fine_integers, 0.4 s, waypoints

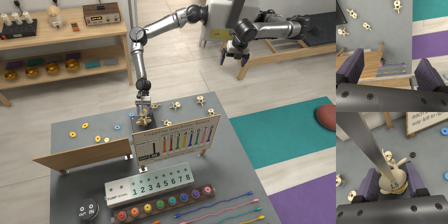R 599 -499 164, 85 7 -52, 8 -100 0, 49. L 515 -57 560, 0 0 -100, 0 100 0, 94. Base. Camera 1289 -362 1258, -54 1 -84, -6 100 5
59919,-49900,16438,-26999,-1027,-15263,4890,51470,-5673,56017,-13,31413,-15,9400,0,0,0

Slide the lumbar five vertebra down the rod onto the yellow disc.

59892,-49821,12564,-26998,-1004,-15281,3840,51487,-5633,55984,-19,31413,-12,9400,13,5,1
